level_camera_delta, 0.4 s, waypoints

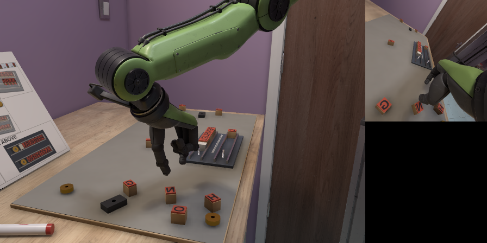R -15 247 538, 7 100 5, 63 -8 77, 19, tips 15 23 124, 15 70 126, 7 44 74, -10 41 66. Base. Camera 320, 0 29 96, 100 0 0

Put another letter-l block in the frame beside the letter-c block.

R499500501499499500499t500500500i500500500m500499500r500499500 B536496368
